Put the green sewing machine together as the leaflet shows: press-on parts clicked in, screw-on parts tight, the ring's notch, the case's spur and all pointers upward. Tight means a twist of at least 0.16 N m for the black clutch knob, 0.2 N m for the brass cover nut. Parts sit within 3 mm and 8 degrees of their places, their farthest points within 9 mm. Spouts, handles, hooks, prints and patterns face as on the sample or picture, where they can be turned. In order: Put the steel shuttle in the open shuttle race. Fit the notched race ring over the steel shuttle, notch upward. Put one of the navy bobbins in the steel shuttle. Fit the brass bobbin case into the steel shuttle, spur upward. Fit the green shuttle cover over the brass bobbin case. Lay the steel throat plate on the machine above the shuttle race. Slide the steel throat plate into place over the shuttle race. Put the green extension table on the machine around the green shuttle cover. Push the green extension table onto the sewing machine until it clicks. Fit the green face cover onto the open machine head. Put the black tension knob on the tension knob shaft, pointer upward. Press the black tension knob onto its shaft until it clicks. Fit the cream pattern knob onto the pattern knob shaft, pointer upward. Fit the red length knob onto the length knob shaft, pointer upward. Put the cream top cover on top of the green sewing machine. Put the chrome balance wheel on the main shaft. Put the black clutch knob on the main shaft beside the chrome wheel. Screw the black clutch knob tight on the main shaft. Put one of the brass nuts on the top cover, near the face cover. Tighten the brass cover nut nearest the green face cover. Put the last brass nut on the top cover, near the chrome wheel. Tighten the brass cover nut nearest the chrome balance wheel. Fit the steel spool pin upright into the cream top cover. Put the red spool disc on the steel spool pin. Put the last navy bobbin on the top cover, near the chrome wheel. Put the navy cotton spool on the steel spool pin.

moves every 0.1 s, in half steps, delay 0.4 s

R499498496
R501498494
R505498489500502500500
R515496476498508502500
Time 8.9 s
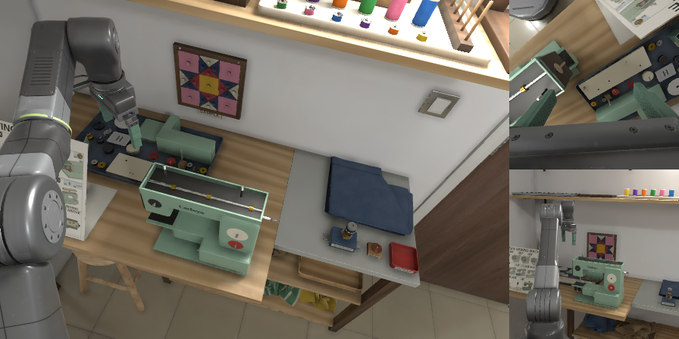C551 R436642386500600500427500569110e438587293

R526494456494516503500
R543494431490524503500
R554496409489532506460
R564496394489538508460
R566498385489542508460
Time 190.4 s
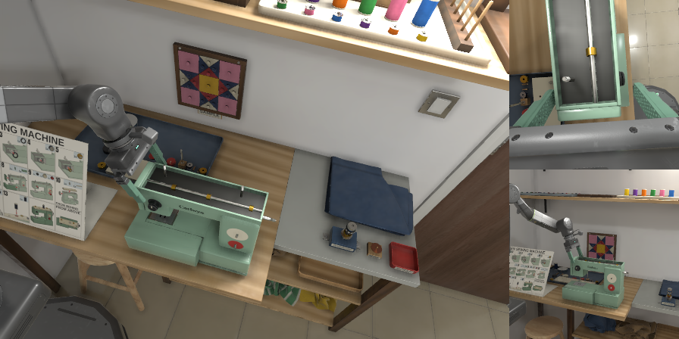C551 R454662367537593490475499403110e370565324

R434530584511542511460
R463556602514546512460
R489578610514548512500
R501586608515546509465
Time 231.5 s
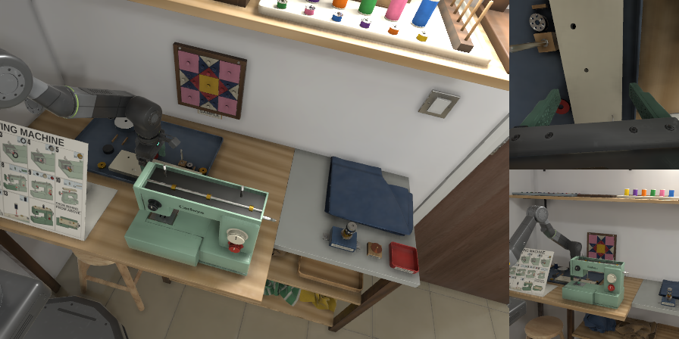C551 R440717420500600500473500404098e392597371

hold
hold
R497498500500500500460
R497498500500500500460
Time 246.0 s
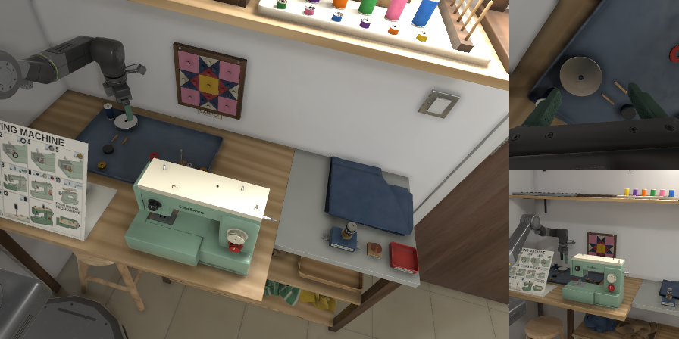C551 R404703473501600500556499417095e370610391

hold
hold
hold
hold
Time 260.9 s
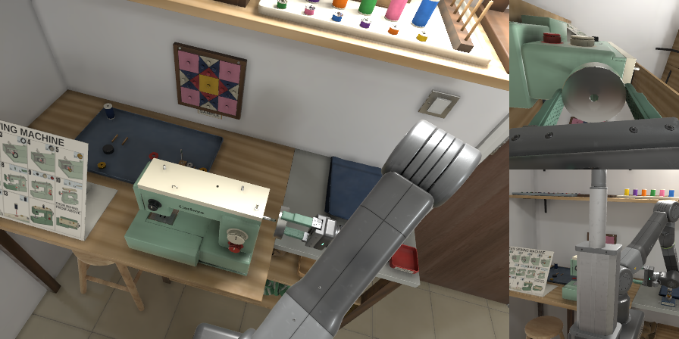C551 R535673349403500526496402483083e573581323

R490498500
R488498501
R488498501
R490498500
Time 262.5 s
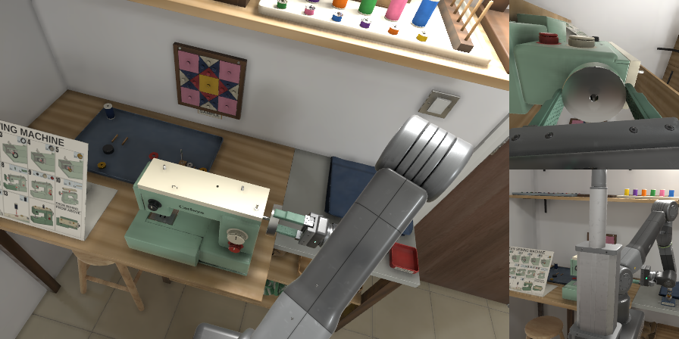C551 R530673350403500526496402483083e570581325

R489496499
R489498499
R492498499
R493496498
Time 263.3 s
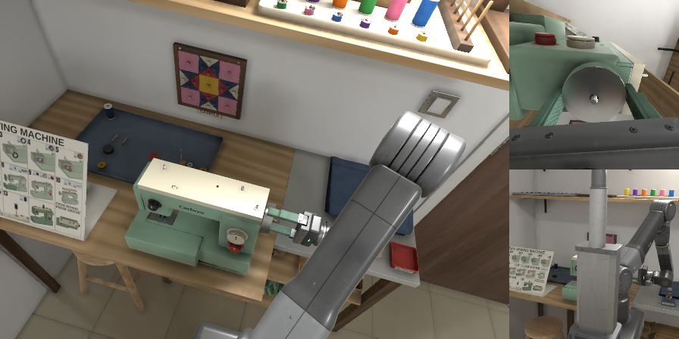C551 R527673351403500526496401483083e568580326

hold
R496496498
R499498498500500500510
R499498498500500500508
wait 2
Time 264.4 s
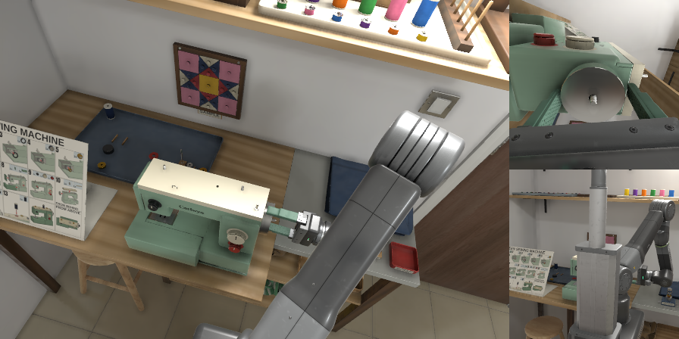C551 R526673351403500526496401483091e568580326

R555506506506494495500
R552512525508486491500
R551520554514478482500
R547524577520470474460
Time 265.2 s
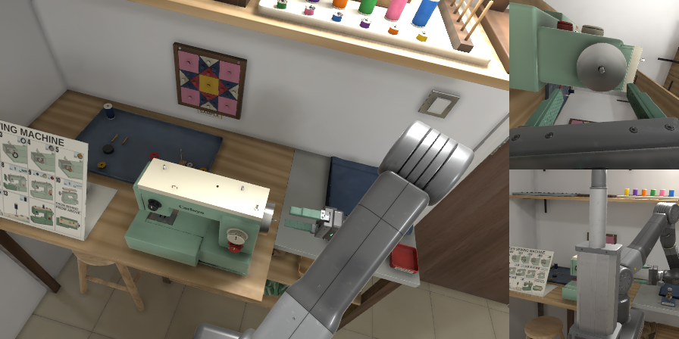C551 R545677358401508513488404473091e571586329

R388528558529448462500
R387526549529448462500
R390526544528450464500
R399524540526456465500
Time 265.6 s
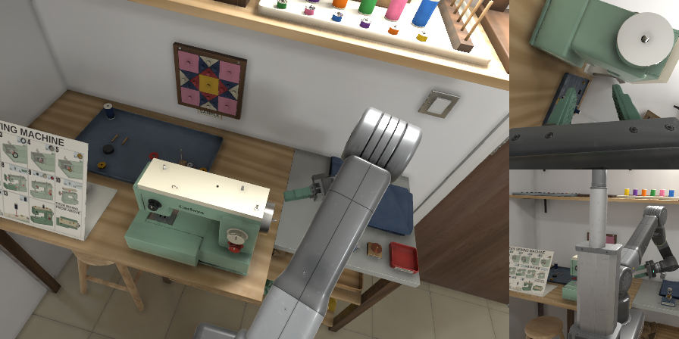C551 R537684378408536483477417449051e552588343

R419520532522464473500
R439512522518474481500
R466508511511486489500
R484502505505494494500
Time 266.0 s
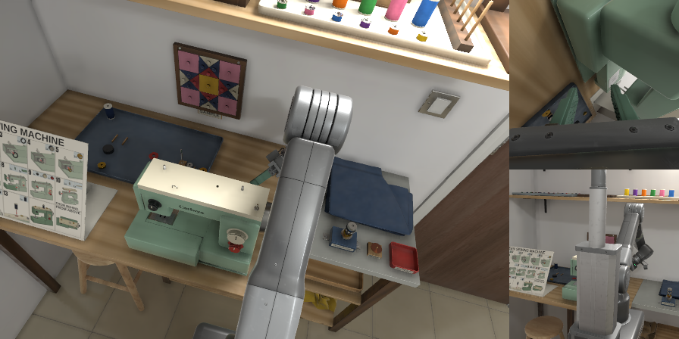C551 R516689388430561464480434427046e532586348

R496500501502498499500
hold
hold
hold
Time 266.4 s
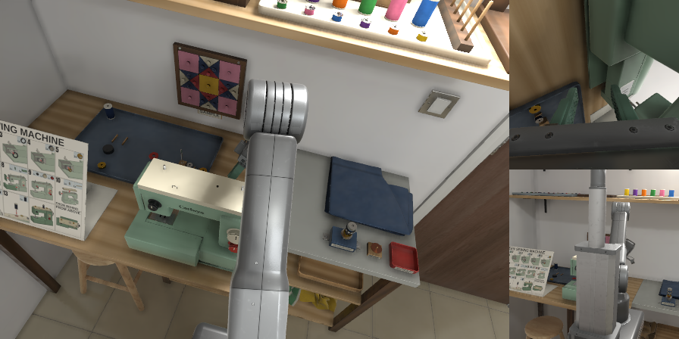C551 R502693394449576460487448416046e516585349

hold
hold
R502498499
hold
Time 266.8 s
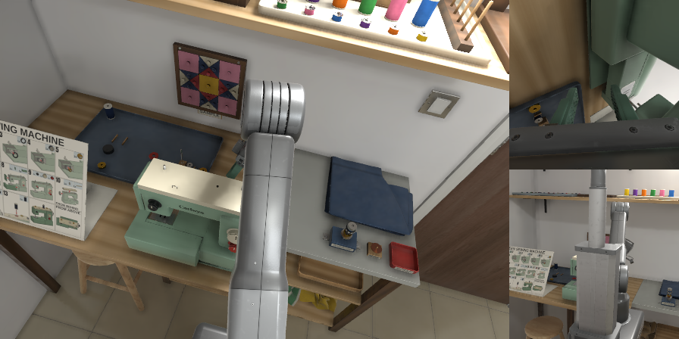C551 R501693394449577460487448416046e516585349

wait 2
B500503500
B500510500
B500520500
B501531500
B501540500
B501549499
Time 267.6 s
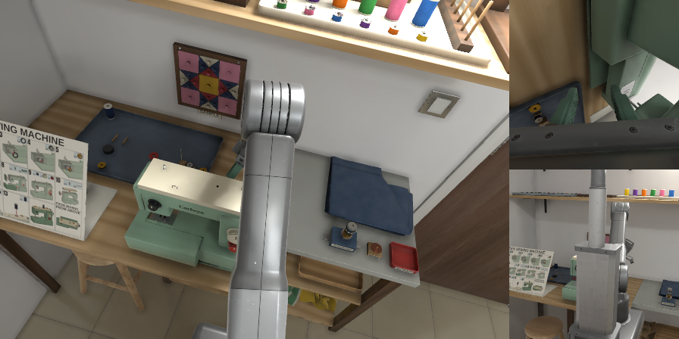C551 R500693394449576460487448416046e515585349

B501556499
R499498498 B501561499
B501565500
B501567500
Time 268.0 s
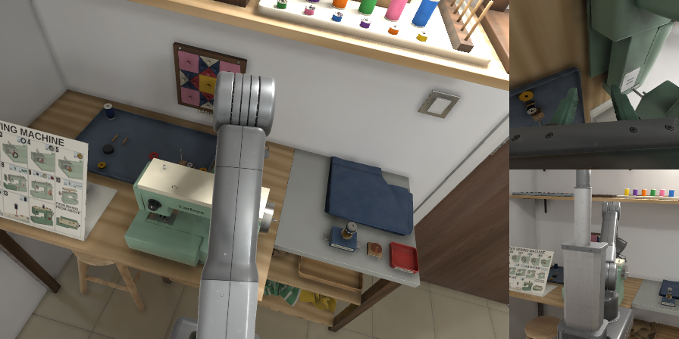C551 R484693399449576460487448416046e499585353

B501568500
B501566499
B501563499
B501559499
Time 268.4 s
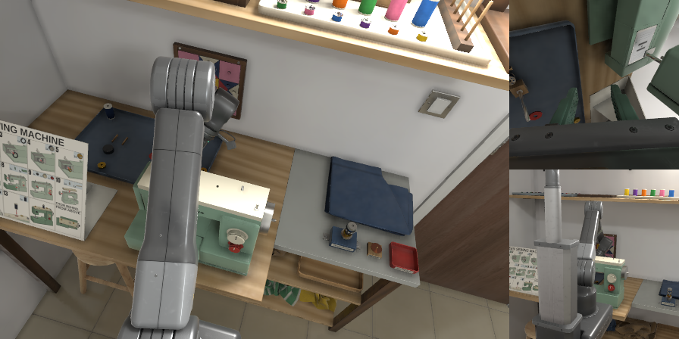C551 R458693406449576460487448416046e472585360

B501553500
B501545500
B500536500
B500526500
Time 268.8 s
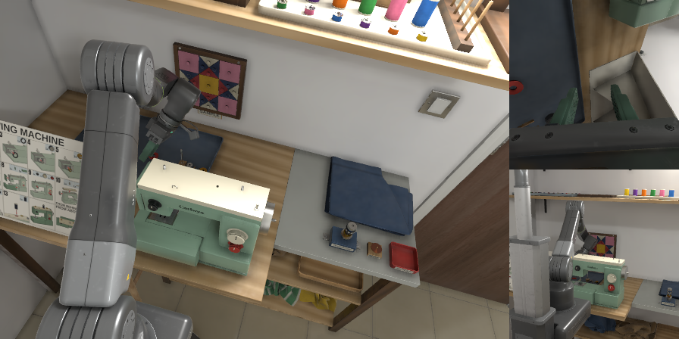C551 R434693412449577460487448416046e451585366

B500516500
hold
hold
B500500500
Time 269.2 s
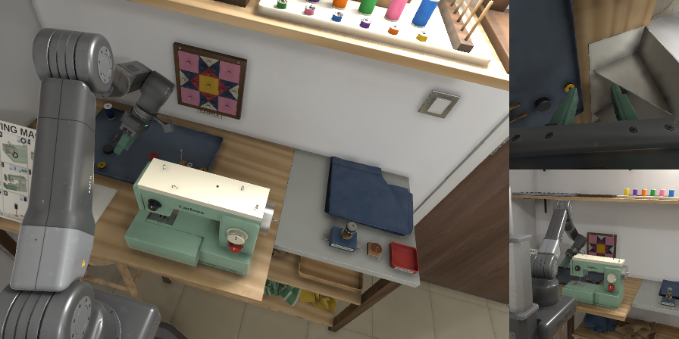C551 R415693416449577460487448416046e430585371

R497500500502498499500
R494502502503494498500
R490506510511486494500
R485510519518478491500
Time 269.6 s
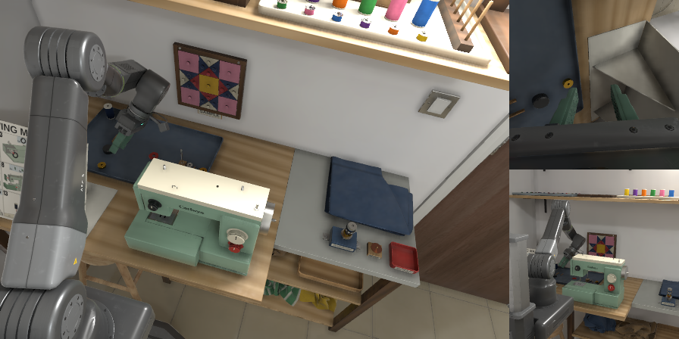C551 R414693417449576461487448416046e428585372

R476516531527466486500
R469524542535456483500
R462526549541448481500
R461526553544444478500
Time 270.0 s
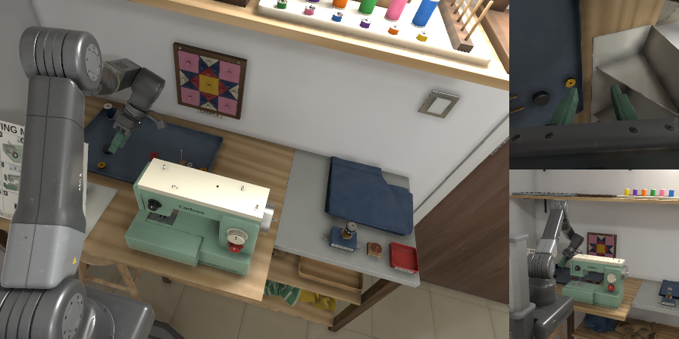C551 R411694420456581462494455411046e424586372

R462524555544444478500
R463524554540448479500
R470526546532456483500
R476528534526466488500
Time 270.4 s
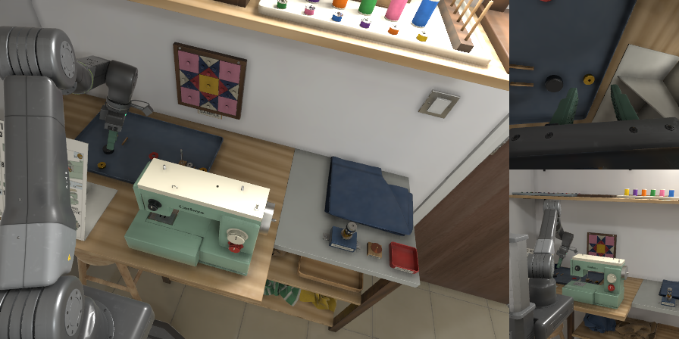C551 R405699429477593473519477405046e415586372

R488530520517480492500
R495530509510490497500
R500522503504496499500
R499510498
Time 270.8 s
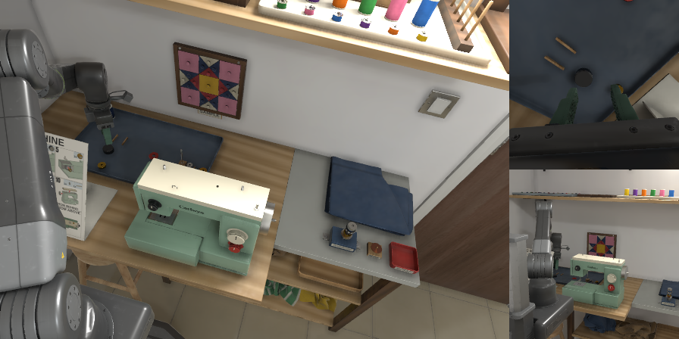C551 R397705440497600494551496414046e403588371

R500502497
hold
hold
R502498499
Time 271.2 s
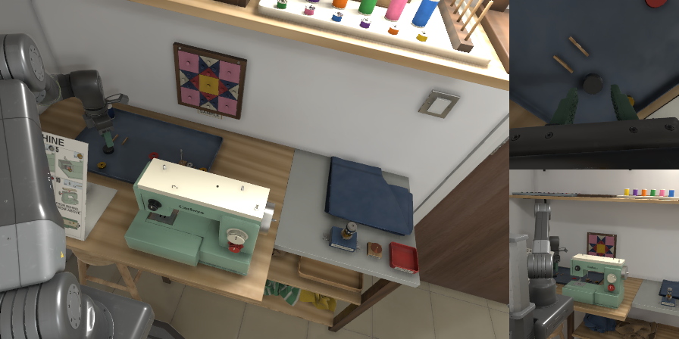C551 R396711442500600500557500418046e400591372

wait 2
R498502497500494500500
R495510496500490500500
R494526495500490500500
R495538496500492500500
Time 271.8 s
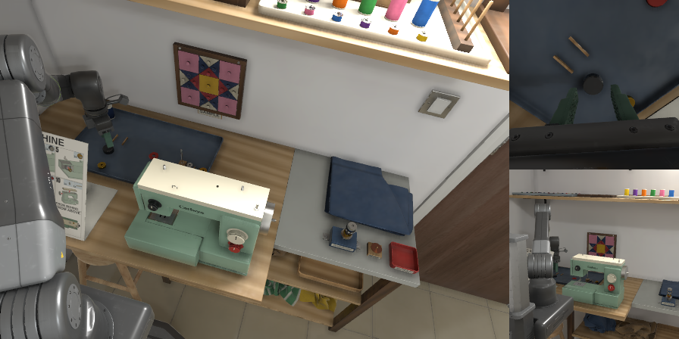C551 R396711442500600500557500418046e400592372

R498540497500494500500
R499534498
R500522497
R500510497
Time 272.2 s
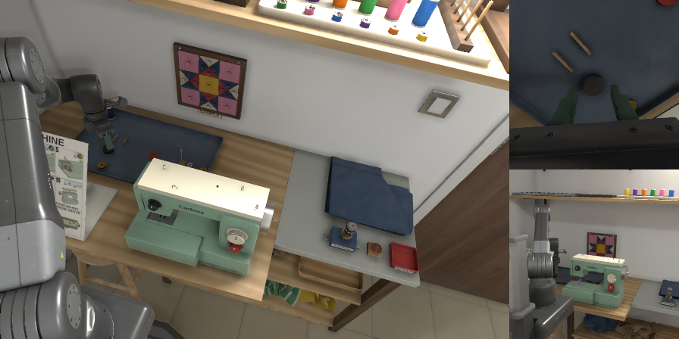C551 R394716442500600500563500422046e398595374

R503504498
hold
hold
R500498497501500502494
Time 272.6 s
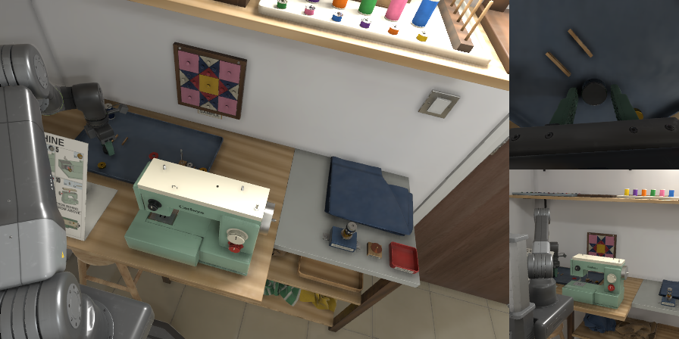C551 R394722442500600500564500423046e397598375

hold
R502498499500500500500
R502498499
R500498497500500500494
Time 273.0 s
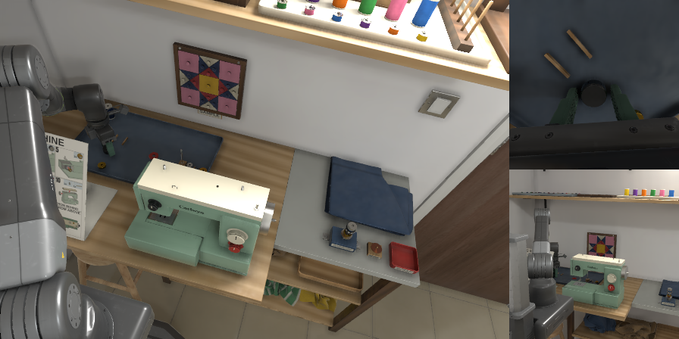C551 R394722442500600500564500423046e398599375

hold
R500498497500500500494
R502498499
hold
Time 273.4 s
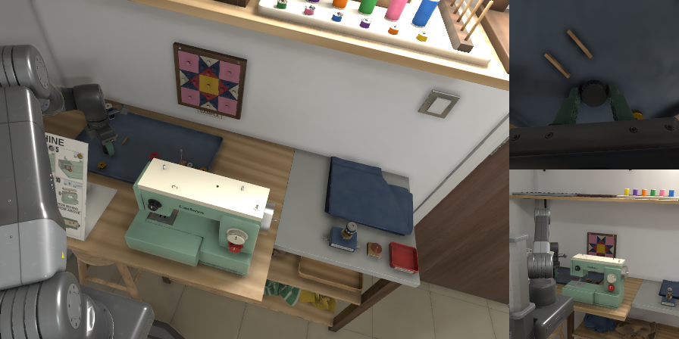C551 R394722442500600500564500423035e398599375

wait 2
R500490497
R500482497
R502464496
R505448496498500501500
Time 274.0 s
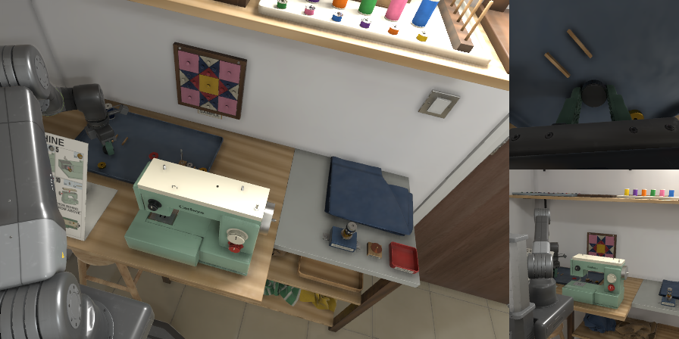C551 R394722442500600500564500423035e398599375

R511438489496500505500
R518442478491500512500
R532448457484500522500
R547458440477500533500
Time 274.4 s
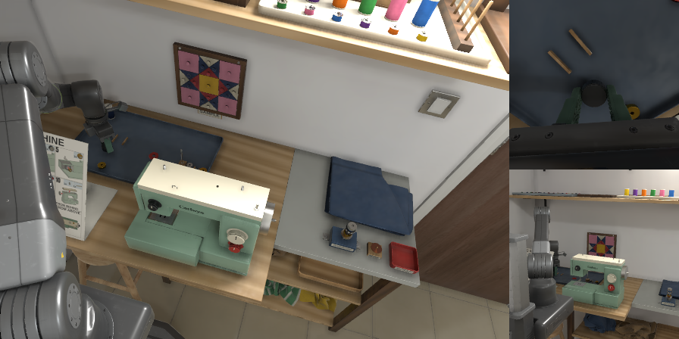C551 R394717441500600500564500423035e398596374

R558470427474500541500
R561482422472500545500
R551490432477498538500
R539494449482498529500
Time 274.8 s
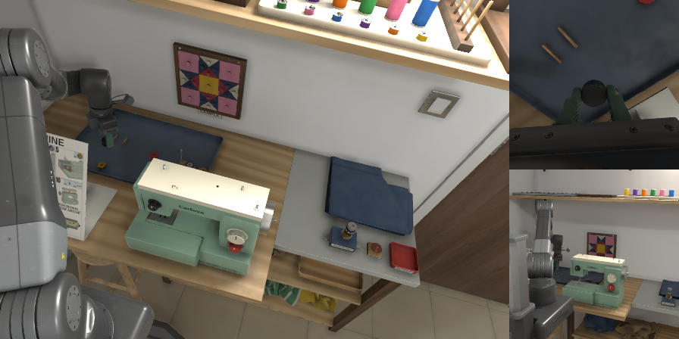C551 R401705433484598489563502423035e408585370

R523496467489500519500
R512498483495500509500
hold
hold
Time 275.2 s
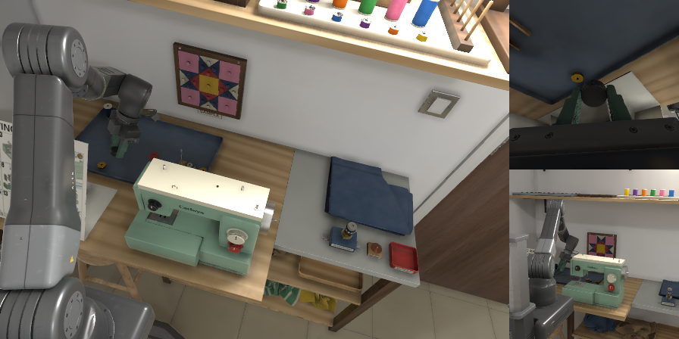C551 R412702420459587473563506423035e423584371

hold
B500497500
B500490500
B500479500
B499468500
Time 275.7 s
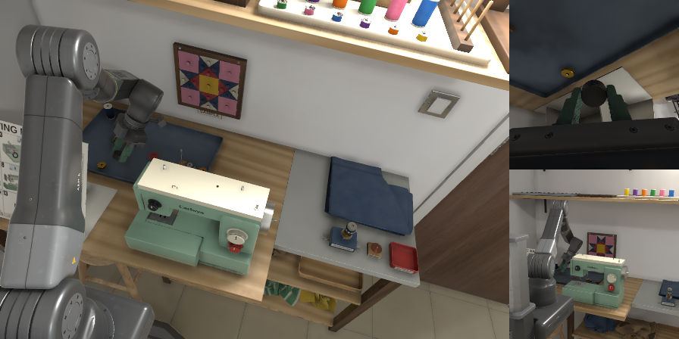C551 R413702418455585471563507422035e425585371

B499458500
B499449501
B499442501
B499438501
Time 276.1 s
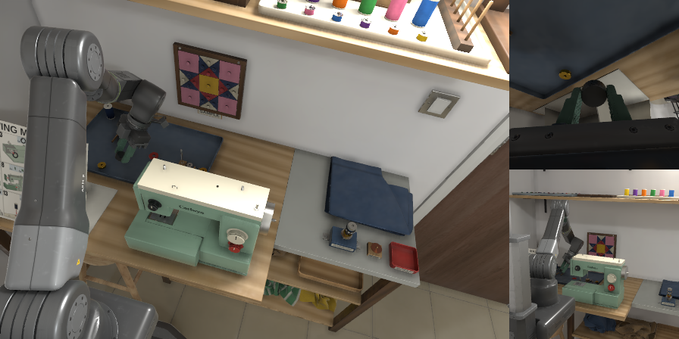C551 R417702417455585471563507422035e429585370

B498435500
B498434500
B499434500
B499437501
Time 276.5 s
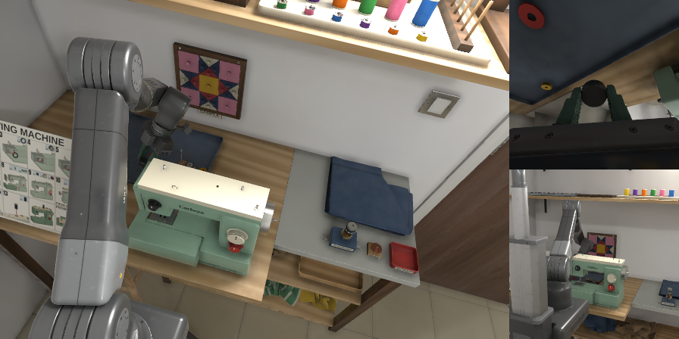C551 R441702410455585471563507423035e457585363

B499442501
B499448500
B499456500
B499465500
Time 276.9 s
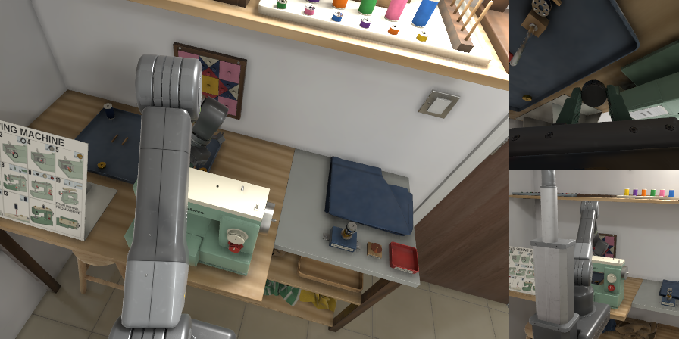C551 R465702404455585471563507423035e477585357

B499475500
B500486500
hold
hold
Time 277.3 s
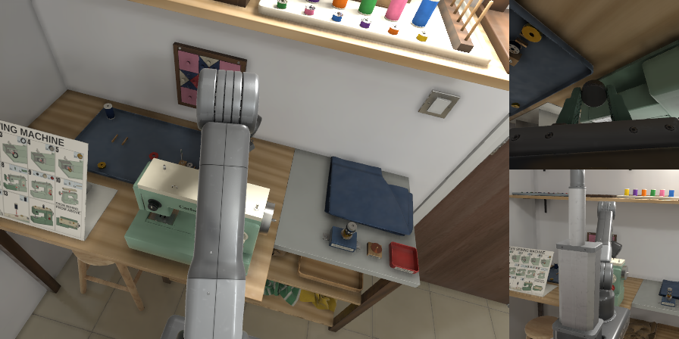C551 R487702398455585471563507423035e500585352

hold
hold
hold
R505498496
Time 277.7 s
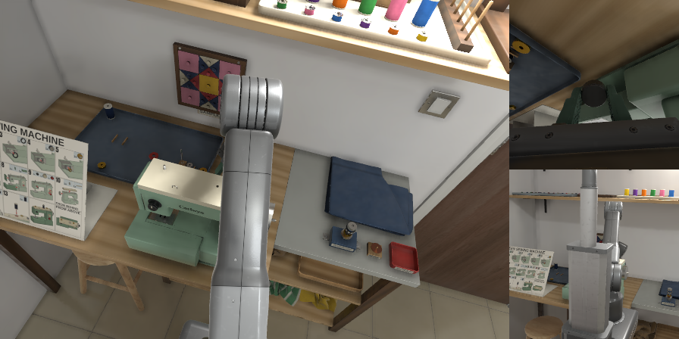C551 R494702397455585471563507423035e506585350

R512496493500504503500
R532488486499508511500
R553482477497514520500
R576476464498520527500
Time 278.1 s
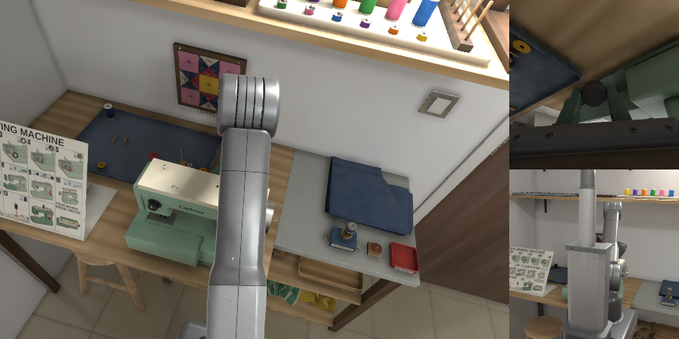C551 R494702397455585471563507423035e506585350

R592470452497524532500
R604464445495528536500
R608462440497528538500
R609462439498530537500
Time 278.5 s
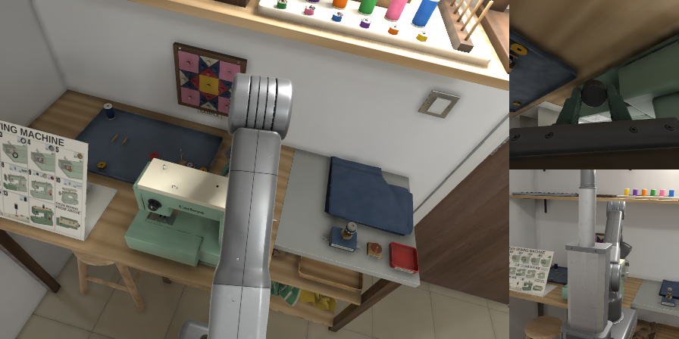C551 R502700393445579474556512418035e518583348

R608462440500532536500
R604460435501534537500
R594456425502536539500
R566452409500534546500
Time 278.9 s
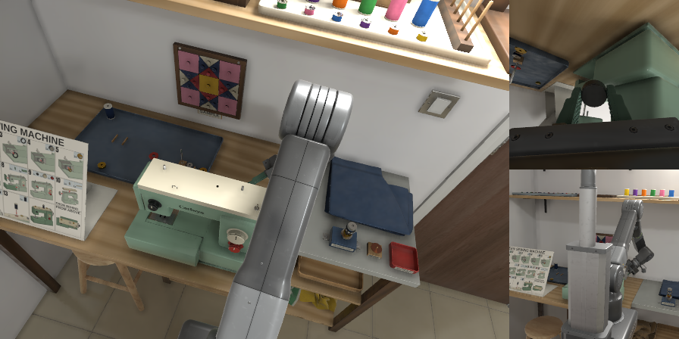C551 R522693383424563485536521409035e536582343

R533452399498530550500
R500456409498520547500
R477460427499512541500
R463472455499506528500
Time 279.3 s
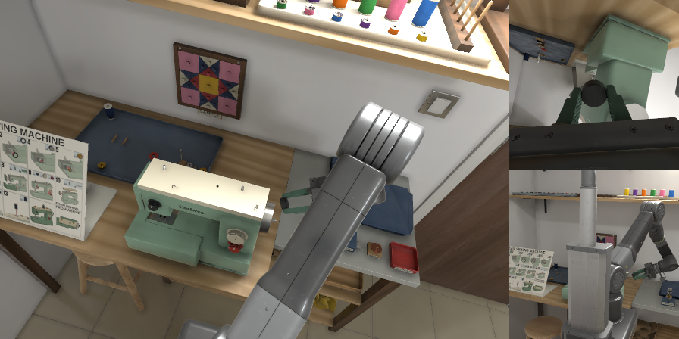C551 R546683366407536510500528404035e564582327

R461484479499502516500
R470494493
R482498499
hold
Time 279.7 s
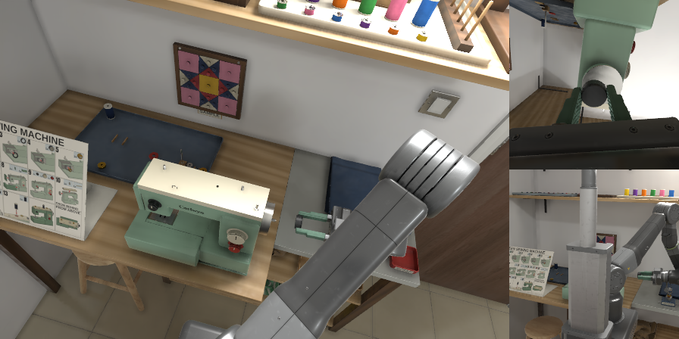C551 R547675349403507524478523405035e572583319

hold
hold
hold
R496500498
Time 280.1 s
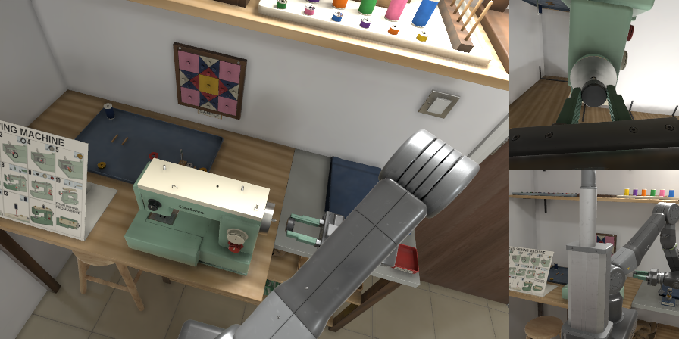C551 R541673347403500525476521405035e572583320

R493500498
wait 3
R494498499
R491498502
R487498503
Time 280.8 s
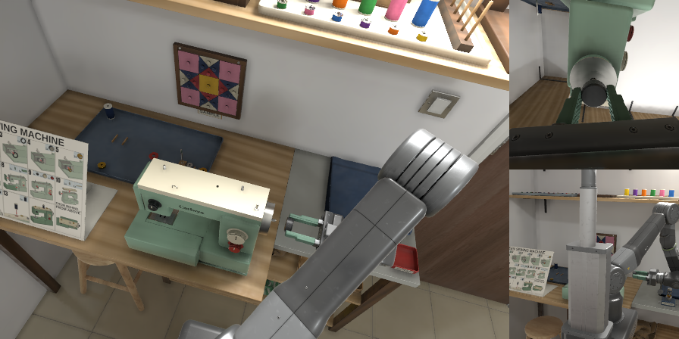C551 R541673347403500524476521405035e572583320

R487498503
R487498503500502500500
R487498503
R486498501
R486500501
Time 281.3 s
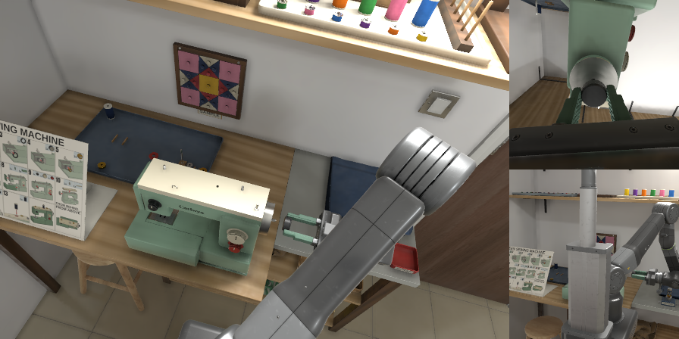C551 R539673348403500524476521405035e571583321

R486500501
R488498501
R492498499
R494498499
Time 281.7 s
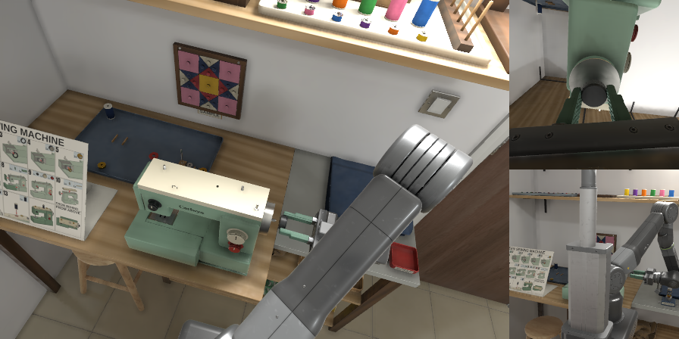C551 R537673349403500525475521405035e570583321

R494498499
R494498499
R493498498
R493498500
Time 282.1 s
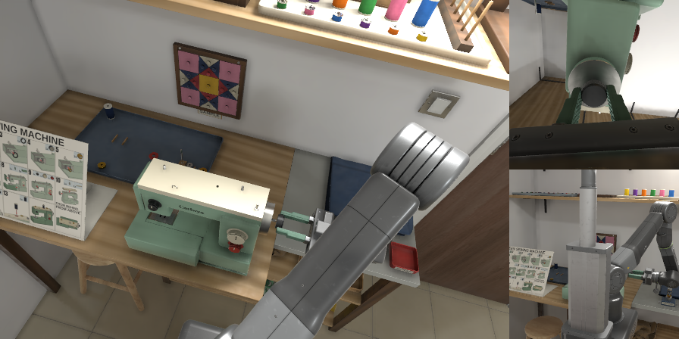C551 R535673349403500525475521405035e569582322

R493500500
R490498500
R490498500
R493498500
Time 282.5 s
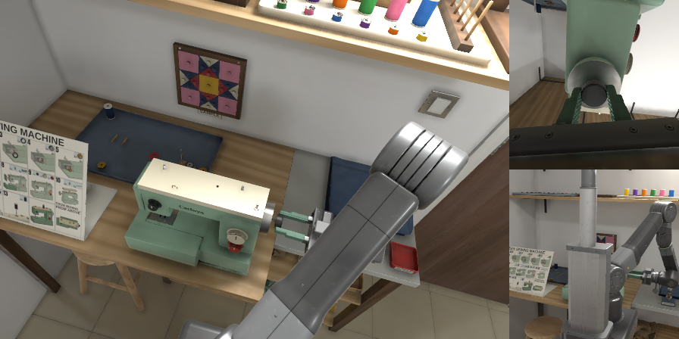C551 R534673349403500525475521405035e568582322

R494498499
R494498499
R493498500
hold
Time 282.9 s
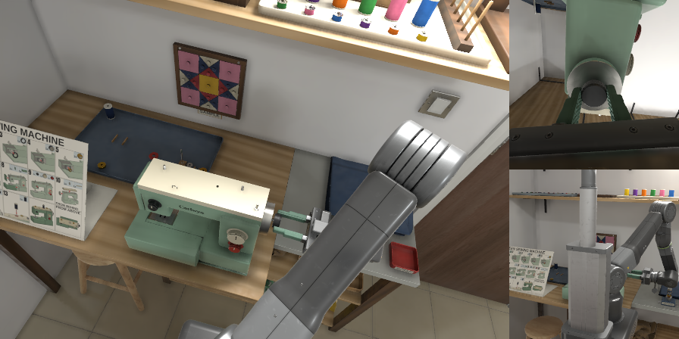C551 R533673350403500525475521405035e568582323

R493498500501500502500
hold
hold
R494498499469500509500
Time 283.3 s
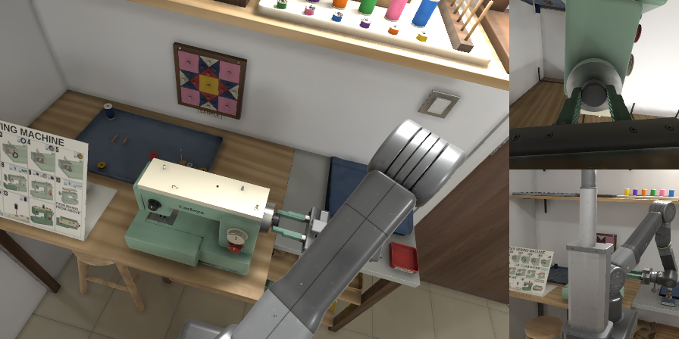C551 R532673350403500525476521405035e567582323

R494498499432500517500
R494498499407500524500
R494498499395500528500
R494498499389500530500
